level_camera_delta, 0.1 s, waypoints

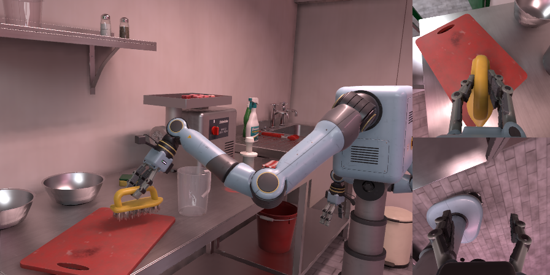R 602 656 1602, -1 100 7, 78 -3 62, 104. L -197 359 1033, -53 76 -38, -59 -1 81, 25. Camera 1311, 1 18 98, 100 -4 0

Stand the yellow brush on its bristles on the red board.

R500500500499500500500 L494492490500501500475
